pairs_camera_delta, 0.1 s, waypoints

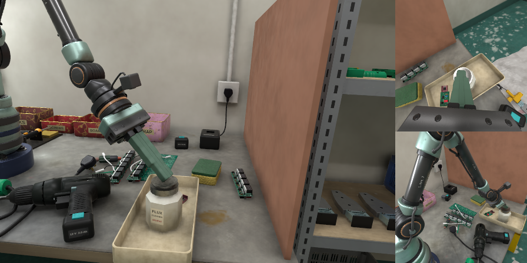R -60 76 460, 62 78 -7, -59 42 -69, 0. Camera 1057, 5 -96 -28

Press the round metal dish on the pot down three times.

position x=+0 y=-10 z=-2 rotation rx=+0.6 ry=-0.6 rz=+1.7 grip=+1
